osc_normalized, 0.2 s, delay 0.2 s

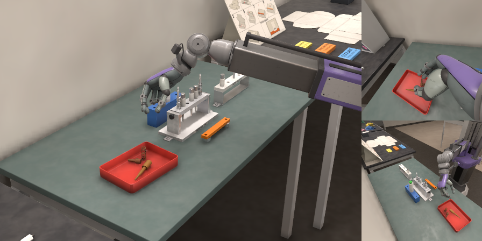R 698 487 182, -32 64 -70, 95 20 -25, 27, tips 14 26 122, 24 68 123, 7 69 123, -9 31 79, -18 32 70. Base. Camera -222 1408 824, 58 -67 -47, -75 -66 0

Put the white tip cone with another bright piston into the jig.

[-0.004, -0.269, 0.116, -0.112, -0.045, 0.002, 0.41, 0.000, 0.000, 0.000, 0.000, 0.000, 0.000, 0.000, 0.000, 0.000, 0.000, 0.000, 0.000, 0.000, 0.000, 0.000, 0.000, 0.000, 0.000]
